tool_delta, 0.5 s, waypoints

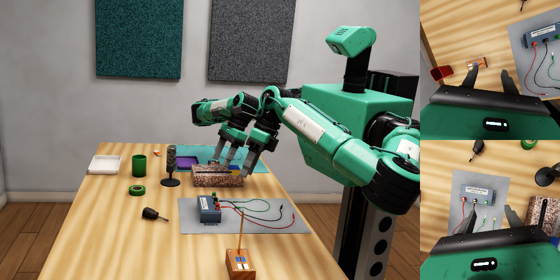R 67 467 1333, -35 93 -15, -43 -2 90, 66. L 126 395 1047, -32 94 -11, 32 22 92, 54. Base. Camera 639, 2 29 96, 100 -6 0

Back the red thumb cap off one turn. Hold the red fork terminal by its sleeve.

R463433533486519528484 L549562549486487527485 B500500500
